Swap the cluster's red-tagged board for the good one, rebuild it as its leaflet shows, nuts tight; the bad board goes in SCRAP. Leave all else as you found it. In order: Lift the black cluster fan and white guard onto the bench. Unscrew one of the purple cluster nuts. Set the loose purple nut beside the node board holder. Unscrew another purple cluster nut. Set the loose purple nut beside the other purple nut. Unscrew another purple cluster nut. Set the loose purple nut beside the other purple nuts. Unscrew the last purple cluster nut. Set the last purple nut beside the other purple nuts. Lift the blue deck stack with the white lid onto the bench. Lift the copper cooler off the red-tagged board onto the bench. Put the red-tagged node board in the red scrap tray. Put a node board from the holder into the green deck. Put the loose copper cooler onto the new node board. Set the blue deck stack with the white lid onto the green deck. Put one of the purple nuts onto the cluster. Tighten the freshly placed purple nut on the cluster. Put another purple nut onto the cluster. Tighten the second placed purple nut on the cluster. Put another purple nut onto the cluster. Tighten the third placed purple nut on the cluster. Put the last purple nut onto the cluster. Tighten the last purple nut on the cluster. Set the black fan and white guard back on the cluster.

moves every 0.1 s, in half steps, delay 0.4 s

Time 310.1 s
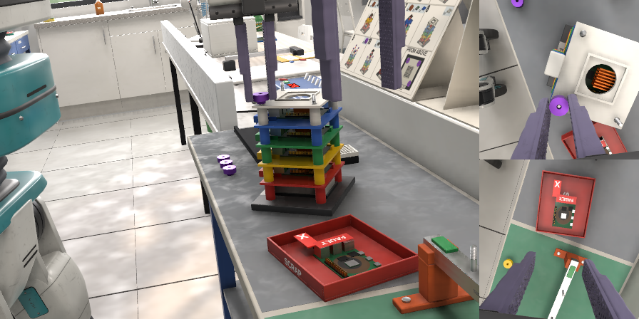C518 R531534408500600500593500538064e460474384 L505548478500600500600500492025e476490547

L500498500500616500500
L500498500500618500500
L500500500500618500500e500498503
L500500500500616500500
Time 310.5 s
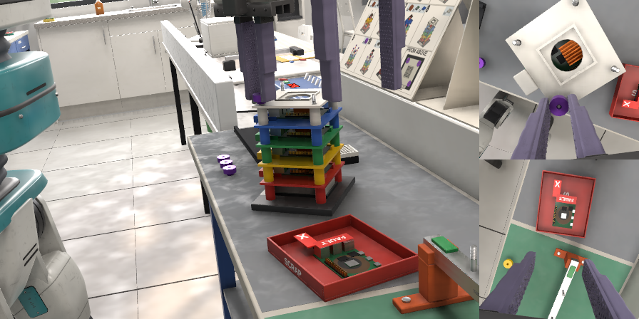C518 R531534408500600500593500538064e460474384 L505548478500600500556500417025e476489547

L500500500500616500500
L500500500500614500500
Re498500501 L500500500500578500500e500494500
L500498500500532500500
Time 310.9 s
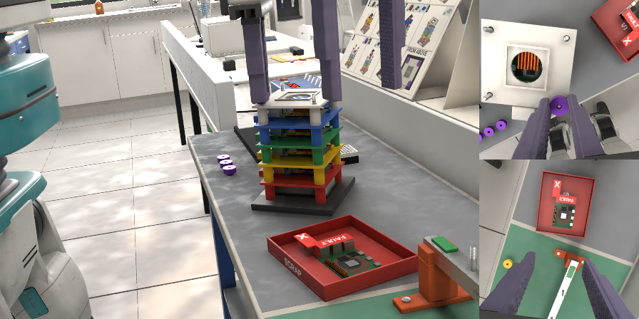C518 R531534408500600500593500538064e460474384 L505548479500600500472500404024e476490547

hold
hold
hold
hold
